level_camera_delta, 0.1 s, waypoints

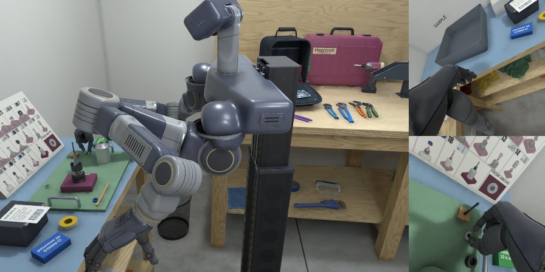R -511 656 1285, 0 100 0, -96 0 26, 4, tips 15 33 125, 16 60 125, 6 44 74, -10 40 66, -21 39 60. L -160 516 505, 0 100 0, 100 0 9, 96, tips 15 12 123, 21 -106 124, 4 -106 125, -13 -107 122, -28 -104 102. Base. Camera 699, 0 42 91, 100 -1 0

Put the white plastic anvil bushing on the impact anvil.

R500512500500498500501t500500500i500501500m500500500r500500500l500500500 L500500500500500500500 B500500500
